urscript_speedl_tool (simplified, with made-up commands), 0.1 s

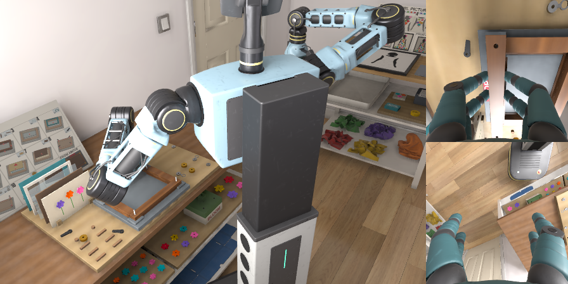R 295 580 1332, 0 100 0, -90 0 -43, 112, tips 19 -66 131, 19 66 131, -19 66 131, -19 -66 131. L -330 816 1082, -1 100 1, 79 1 -61, 19, tips 19 16 130, 19 -19 130, -19 -18 131, -19 17 130. Base. Camera 904, -2 55 83, 100 4 0

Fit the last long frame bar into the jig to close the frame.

right: speedl(in_tool([0.000, 0.000, 0.000, 0.00, 0.00, 0.00]), a=5)
right: rq_move(0)
right: set_thumb([0.000, 0.000, 0.000])
right: set_index([0.000, 0.000, 0.000])
right: set_middle([0.000, 0.000, 0.000])
right: set_ring([0.000, 0.000, 0.000])
left: speedl(in_tool([-0.006, 0.008, 0.010, 0.00, 0.00, 0.00]), a=5)
left: rq_move(246)
left: set_thumb([0.000, 0.000, 0.000])
left: set_index([0.000, 0.000, 0.000])
left: set_middle([0.000, 0.000, 0.000])
left: set_ring([0.000, 0.000, 0.000])
set_base([0.000, 0.000, 0.00])
